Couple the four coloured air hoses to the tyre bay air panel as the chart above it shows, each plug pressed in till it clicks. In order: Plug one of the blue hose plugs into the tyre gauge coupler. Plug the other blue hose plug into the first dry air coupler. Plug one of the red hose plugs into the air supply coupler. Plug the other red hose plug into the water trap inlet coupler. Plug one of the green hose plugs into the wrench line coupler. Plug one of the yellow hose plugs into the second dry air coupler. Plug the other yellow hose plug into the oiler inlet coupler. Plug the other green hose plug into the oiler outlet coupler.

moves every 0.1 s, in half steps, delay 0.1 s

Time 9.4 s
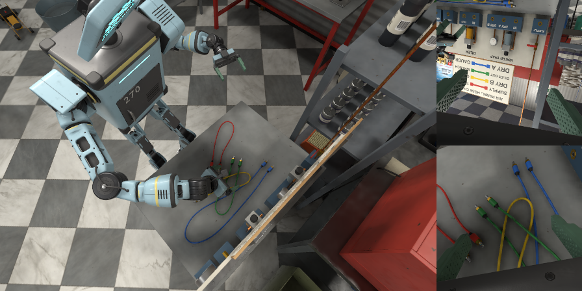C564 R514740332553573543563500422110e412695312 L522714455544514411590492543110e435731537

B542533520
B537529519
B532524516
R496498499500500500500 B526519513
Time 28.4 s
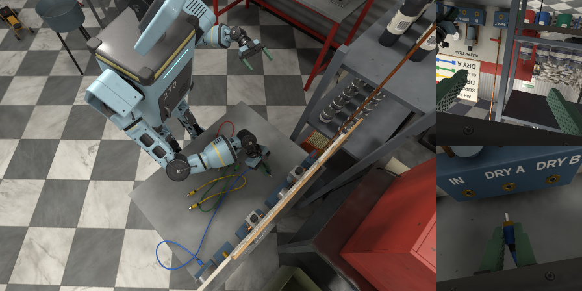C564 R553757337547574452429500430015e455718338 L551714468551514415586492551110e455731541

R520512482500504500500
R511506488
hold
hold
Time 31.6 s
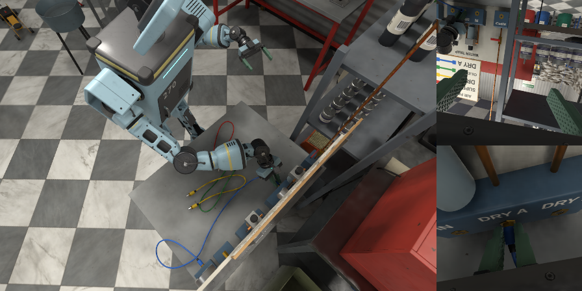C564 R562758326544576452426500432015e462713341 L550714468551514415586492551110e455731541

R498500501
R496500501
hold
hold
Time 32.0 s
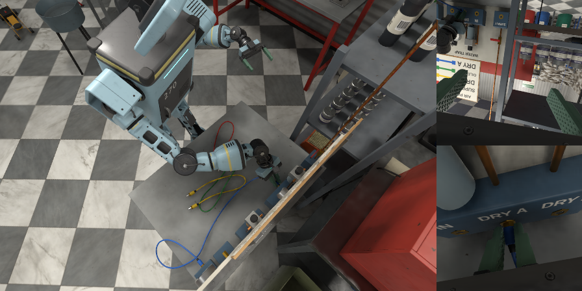C564 R562758326545575451427500432015e461714340 L551714468551514415586492551110e455731541

R500500500500500500500
hold
hold
hold
R498500501500500500514
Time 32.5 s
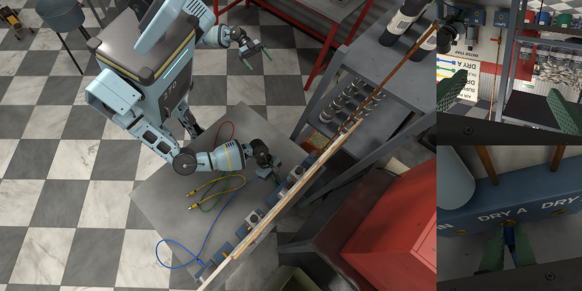C564 R562758326545575452427500432015e461714341 L551714468551514415586492551110e455731541

hold
hold
hold
R500498500
R486486510
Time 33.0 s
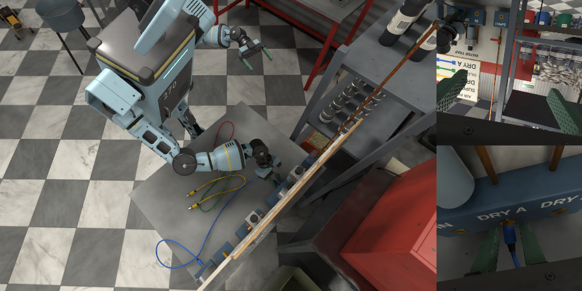C564 R562758326545575452427500432029e461714340 L551714468551514415586492551110e455731541

R467470522500496500500
R448462523500484500500
R436460517500470500500
R429464506501464502500
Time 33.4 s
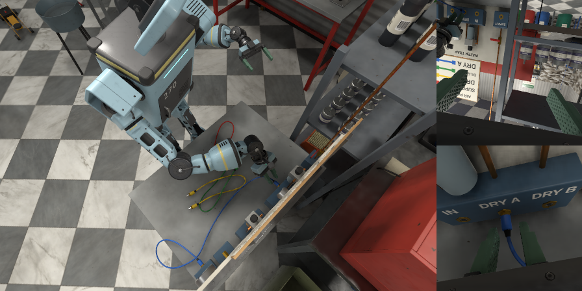C564 R553751330550574455433500426029e450717331 L551714468551514415586492550110e455731541

R426468497501462502500e416492427
R424474491501462502500e410484428
R423478485501462502500e406478434
R422484481500462500500
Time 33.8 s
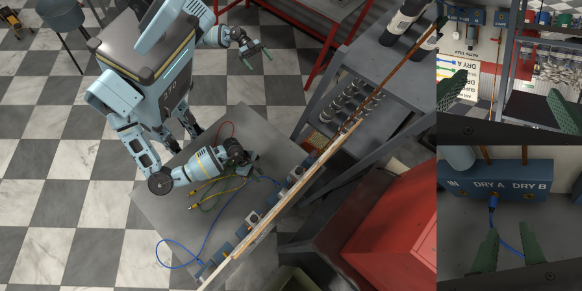C564 R537744329560575471456500410029e431714316 L551714468551514415586492550110e455731541

R420486477502462499500
R420492477502462501500
R421494479501462502500
R419498480501462502500
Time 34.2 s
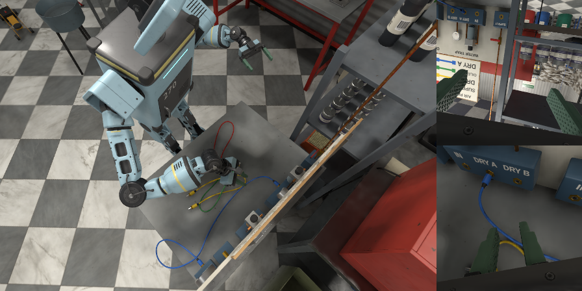C564 R519742325565575489484500401029e408706306 L551714468551514415586492550110e455731541

R419498478502462499500
R419500478502460499500
R417502479502462499500
R417504479502462501500
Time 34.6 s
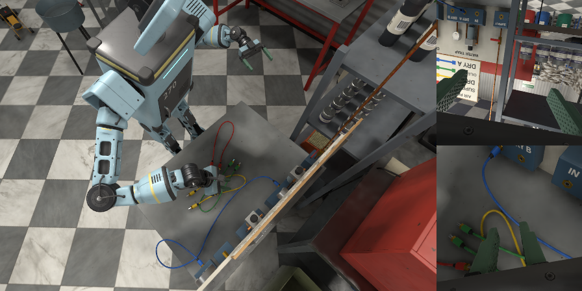C564 R501741320566575508513500401029e388692301 L551714468551514415586492550110e455731541

R419506480502462501500
R428506481502466499500
R443504483500474500500
R459502489500484500500
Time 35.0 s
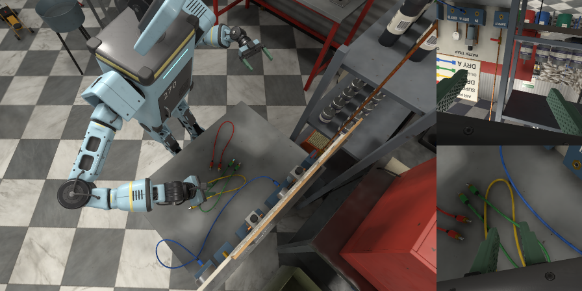C564 R485742316561575525538500407029e376681302 L551714468551514415586492550110e455731541

R471502492
R482502495
hold
hold
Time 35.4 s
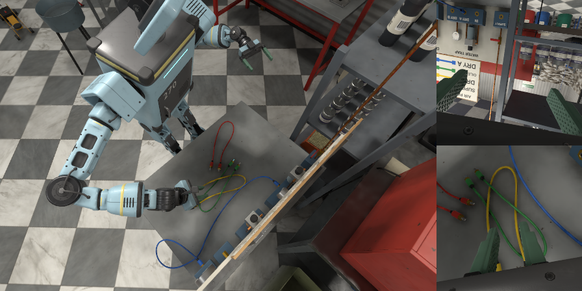C564 R479743314560575528542500409029e373677302 L551714468551514415586492551110e455731541

hold
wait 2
L499496496496500501500
L500490487490502503500
L500480479485504504500e514504498
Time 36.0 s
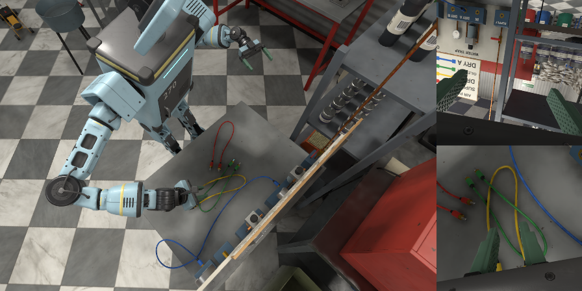C564 R479743314560575528542500409029e373678302 L551713466550512414586494550110e456732541

L500472471477506507500e518504499
L498464463470508511500e524506495
L498456457465508515500e527510492
L497448453459510518500e532510489
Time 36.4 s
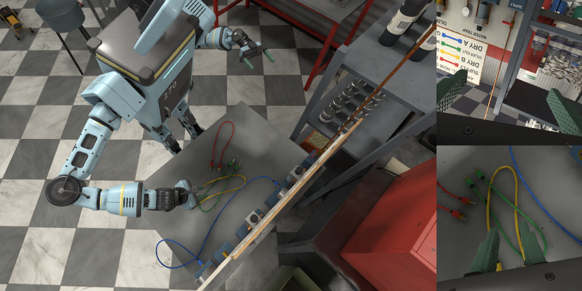C564 R479743314560575528542500409029e373678302 L550705458545497411589512545110e461733540

L496442451454514522500e537512485
L499440452450516527500e541512484
L501440454447518534500e545510483
L503438453447520539500e549508482
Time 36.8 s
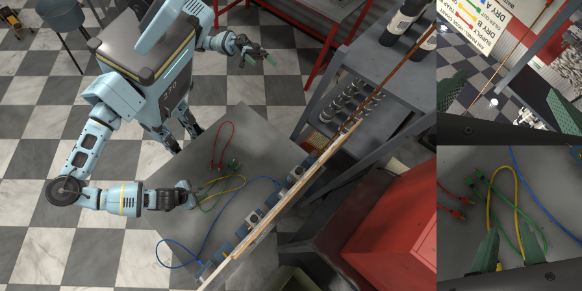C564 R479743314560575528542500409029e373678302 L550692448538472412587544523110e470736537

L505442453448524544500e553506480
L507452454450526550500e555506480
L511460453452528558500e556504479
L514470448456530563500e560498478
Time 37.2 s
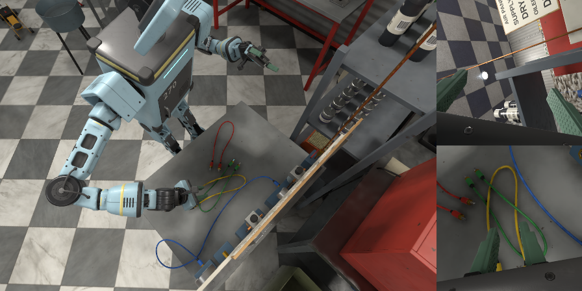C564 R479743314560575528542500409029e373678302 L552680437535453419563576483110e482737532

L514476440461532566500
L511490432469534572500
L507500425476536574500
L500512421484536573500
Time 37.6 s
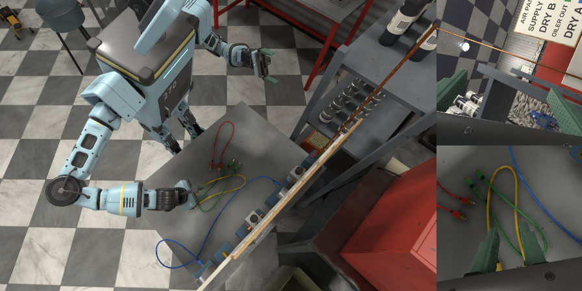C564 R479743314560575528542500409029e373678302 L554677422540453421508587452110e497734527

L493526419494534573500e569472480
L485542419502530572500e565470481
L476558424511528572500e566464485
L470570434518524570500e564458490
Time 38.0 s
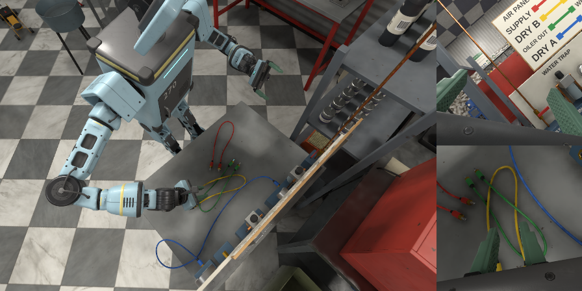C564 R479743314560575528542500409029e373678302 L551685404540476412450575457110e512728523

L465580446526520567500e558454491
L463588461531514564500e554452493
L462596478536510558500e549452496
R500502500 L460596493539506553500e543454498
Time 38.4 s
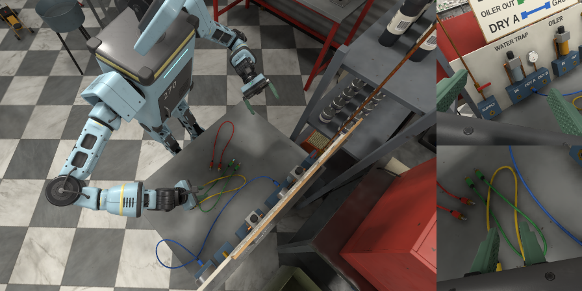C564 R479743314560575528542500409029e373678302 L543705394531515406415548479110e523719521

L462592507539502549500e539454497
L466588518540500545500e533456499
L469580528538498539500e529460500
L473570535537496533500e525464501
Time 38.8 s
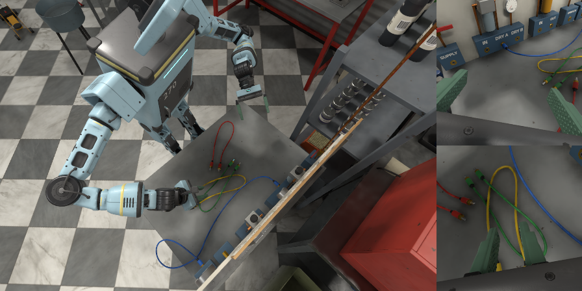C564 R479743314560575528542500409029e373678302 L535724398520550416403521489110e530710520

L476564540536494529500e521468500
L480550539532494524500e516470499
L482542537526494519500e513476500
L487534533521494515500e509482502
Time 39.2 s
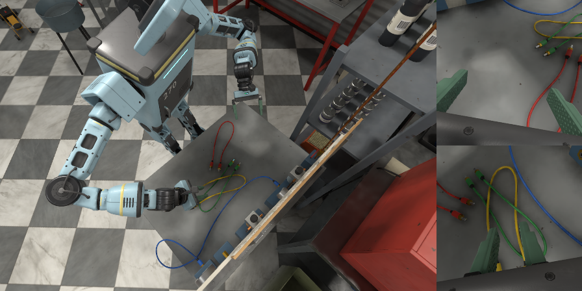C564 R479743314560575528542500409029e373678302 L531736406512572432401505488110e534703521

L491524526516496512500e506486500
L492514517512498507500e506490498
L496508509507498504500
hold
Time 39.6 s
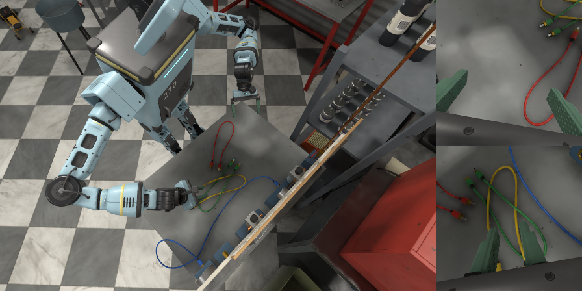C564 R479743314560575528542500409029e373678302 L529740410509579439401500486110e535701521

hold
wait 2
B500499499
B500495493
B499489484
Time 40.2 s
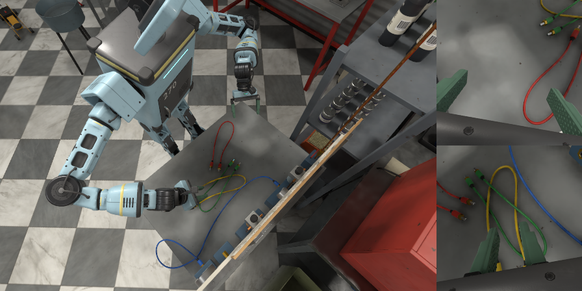C564 R478743313560575527541500409029e372678302 L529740409508579439401500486110e535701519

B499481474
B498475466
B497471460
B496469456
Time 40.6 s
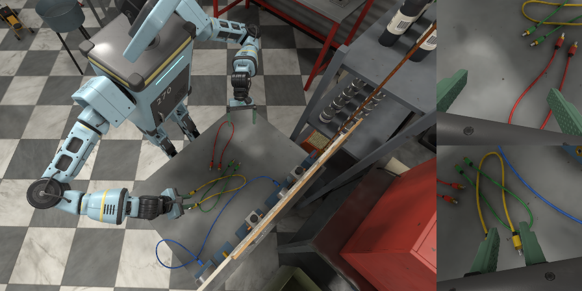C564 R460743301562575521532500405029e353678300 L519740391502579439400500496110e537701500

B496468455
B497469456
B497472460
B498476465
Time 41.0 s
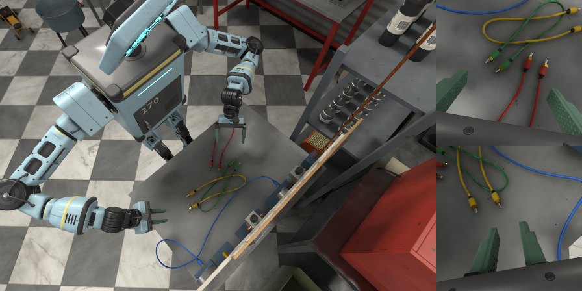C564 R432743287565575513519500402029e327678301 L504740368494579439400500509110e536701474

B498481473
B499488483
B500495493
hold
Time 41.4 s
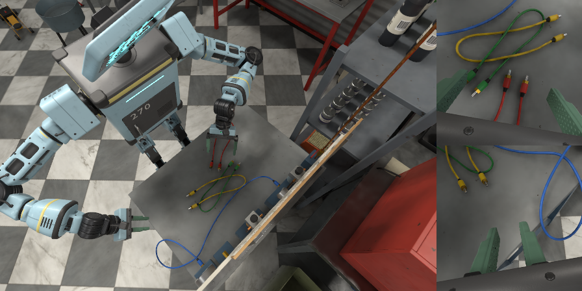C564 R420743282566575509513500401029e316678302 L496740359491579439401500515110e535701463

hold
hold
hold
hold
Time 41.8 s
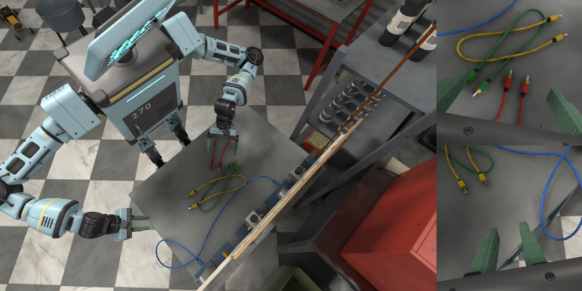C564 R421743282565575509513500401029e316678302 L497740360491579439401500515110e535701463

hold
hold
L500526500500500500460
L498554501500500500460
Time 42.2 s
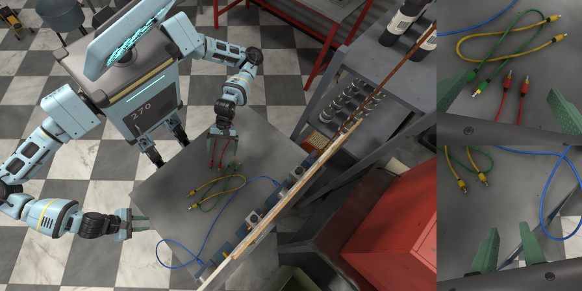C564 R421743282565575509513500401029e316678302 L497743359491579439401500515110e534702464

L499564503500500500460
L501560502
L499546503
L499530503
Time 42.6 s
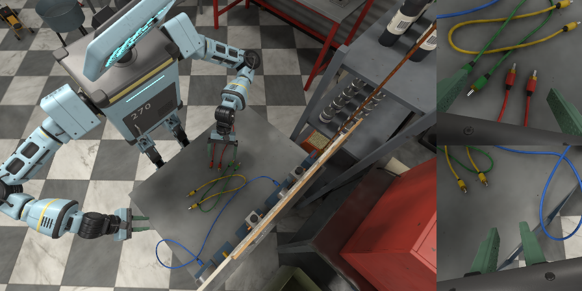C564 R421743282565575509513500401029e316678302 L497755360490579439401500515102e531707465

L500516500500500500460
L500506500500500500460
L500500500500500500460
L500498500500500500471
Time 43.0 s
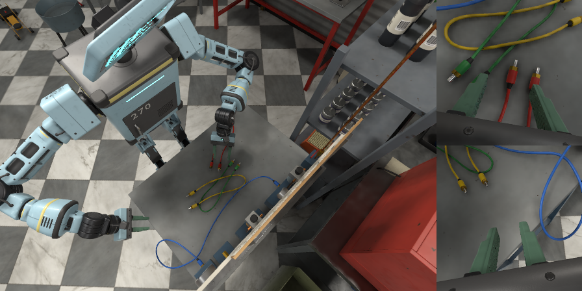C564 R421743282565575509513500401029e316678302 L497757360491579439401500515044e531708465

hold
L500500500
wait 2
L497512495493502500500
L495524489485504503500
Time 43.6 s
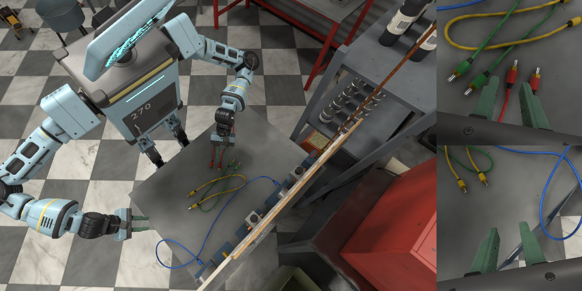C564 R421743282565575509513500401029e316678302 L496757359490578438401500515029e530709466

L492536484479506504500
L492540481476506504500
L492534484485504503500
L495524489
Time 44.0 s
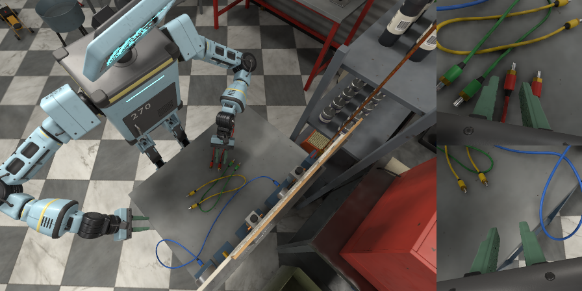C564 R421743282565575509513500401029e316678302 L495765356486568428402500519029e527714468

L497514492
L499508496
hold
hold
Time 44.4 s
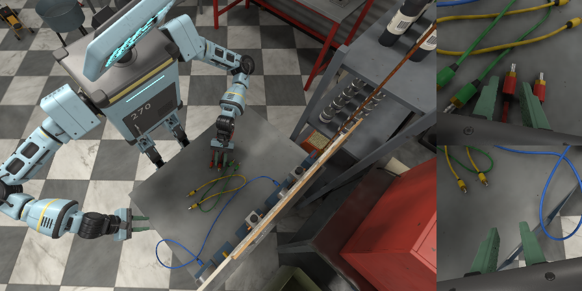C564 R421743282565575509513500401029e316678302 L494768354485567428402500520029e526715467

L500500500500500500471
hold
hold
hold
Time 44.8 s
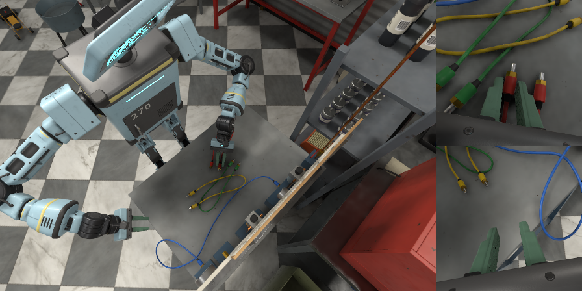C564 R421743282565575509513500401029e316678302 L494768354485567428402500520015e526715467

hold
hold
L501480502
L504458502500498500500
L516432502502488499500
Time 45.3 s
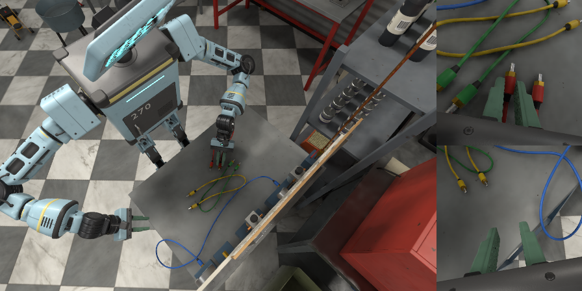C564 R421743282565575509513500401029e316678302 L495763355486567427402500519015e527714467

L531416503503480498500e518470505
L550416510504476499500
L569430514504474499500
L584450519504474499500
